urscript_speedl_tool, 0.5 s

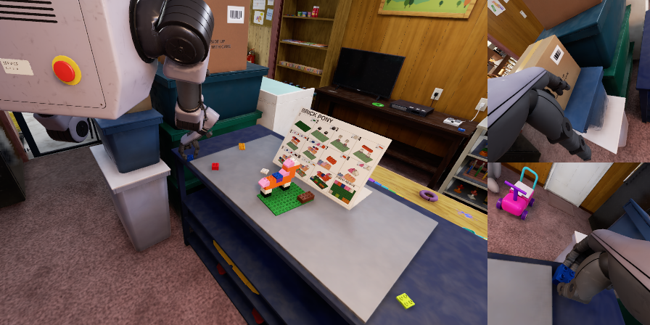R -233 620 1013, 0 100 1, -98 0 -20, 26, tips 15 25 124, 22 66 125, 5 66 125, -11 40 63, -27 38 57. L -575 290 1003, 0 100 0, -8 0 -100, 96, tips 15 12 123, 26 -105 124, 5 -106 125, -16 -106 122, -40 -102 103. Base. Camera 642, 3 53 84, 100 -5 0

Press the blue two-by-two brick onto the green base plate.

speedl(in_tool([0.005, -0.003, -0.018, 0.00, 0.00, 0.00]), a=5) # right
rq_move(227) # right
set_thumb([0.001, 0.004, -0.002]) # right
set_index([-0.001, -0.004, -0.001]) # right
set_middle([0.000, -0.005, -0.003]) # right
set_ring([0.000, 0.000, -0.009]) # right
set_little([0.000, 0.000, -0.005]) # right
speedl(in_tool([0.000, 0.000, 0.000, 0.00, 0.00, 0.00]), a=5) # left
rq_move(0) # left
set_thumb([0.000, 0.000, 0.000]) # left
set_index([0.000, 0.000, 0.000]) # left
set_middle([0.000, 0.000, 0.000]) # left
set_ring([0.000, 0.000, 0.000]) # left
set_little([0.000, 0.000, 0.000]) # left
set_base([0.000, 0.000, 0.000])
